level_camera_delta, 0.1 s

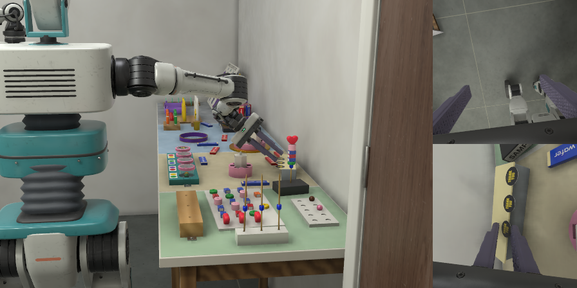R 220 487 1773, 77 61 -18, -60 79 14, 22. L -655 245 1682, 0 100 0, 99 0 12, 128. Base. Camera 556, 0 24 97, 100 0 0

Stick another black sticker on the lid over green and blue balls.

R501496500500500500495 L500500500 B500500500
